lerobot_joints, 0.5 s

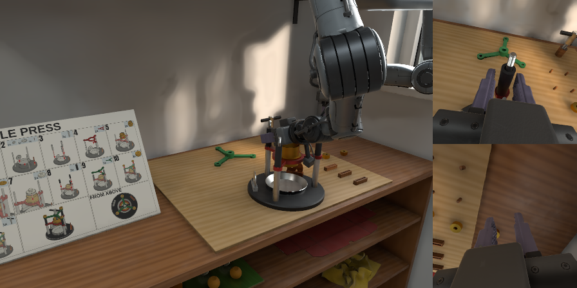R joints -13 3 -8 106 25 -93 -44, 350 -239 118, 0 0 -100, 46 -89 0, 30. L joints -46 21 -41 109 46 9 8, 224 160 157, 92 0 -39, 0 -100 0, 30. Torso joints 655. Base. Camera -520 795 505, 80 -48 -36, -51 -86 -1
{"right_j1.pos": -13.0, "right_j2.pos": 3.1, "right_j3.pos": -8.2, "right_j4.pos": 105.9, "right_j5.pos": 25.3, "right_j6.pos": -92.9, "right_j7.pos": -44.1, "right_grip.pos": 32, "left_j1.pos": -45.8, "left_j2.pos": 21.0, "left_j3.pos": -40.8, "left_j4.pos": 108.7, "left_j5.pos": 45.9, "left_j6.pos": 8.7, "left_j7.pos": 8.2, "left_grip.pos": 32, "t1.pos": 655.5, "forward.pos": 0.0, "left.pos": 0.0, "turn_left.pos": 0.0}

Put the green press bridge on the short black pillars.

{"right_j1.pos": -12.9, "right_j2.pos": 3.1, "right_j3.pos": -8.3, "right_j4.pos": 105.9, "right_j5.pos": 25.4, "right_j6.pos": -92.9, "right_j7.pos": -44.0, "right_grip.pos": 32, "left_j1.pos": -54.3, "left_j2.pos": 28.1, "left_j3.pos": -41.6, "left_j4.pos": 121.6, "left_j5.pos": 48.6, "left_j6.pos": -0.6, "left_j7.pos": 5.2, "left_grip.pos": 32, "t1.pos": 655.2, "forward.pos": 0.0, "left.pos": 0.0, "turn_left.pos": 0.0}
